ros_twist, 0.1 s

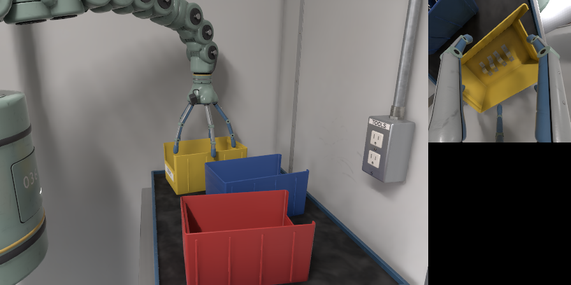R 537 343 1084, -1 0 -100, -17 99 0, 182, tips 0 -100 192, 95 -31 192, 59 81 192, -59 81 192, -95 -31 192. Camera 379 -671 1390, 18 94 -28, 98 -19 0

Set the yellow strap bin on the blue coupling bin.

twist: {linear: {x: -0.002, y: -0.002, z: -0.070}, angular: {x: 0.00, y: 0.00, z: 0.00}}
gripper: {position: 0.182}
thumb: {thumb_x: 0.000, thumb_y: 0.000, thumb_z: 0.000}
index: {index_x: 0.000, index_y: 0.000, index_z: 0.000}
middle: {middle_x: 0.000, middle_y: 0.000, middle_z: 0.000}
ring: {ring_x: 0.000, ring_y: 0.000, ring_z: 0.000}
little: {little_x: 0.000, little_y: 0.000, little_z: 0.000}
